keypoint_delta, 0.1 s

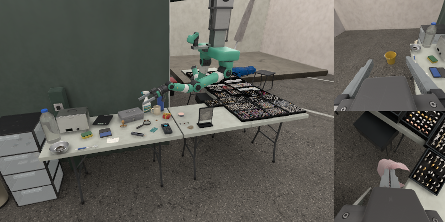R 407 846 2422, 31 91 29, 69 0 -72, 2. L -185 594 1315, -85 34 -41, -44 0 90, 80. Base. Camera 1814, 0 46 89, 100 0 0

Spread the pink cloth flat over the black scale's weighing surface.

R500500499502500498496501504 L500499500499501499499501499 B531555535
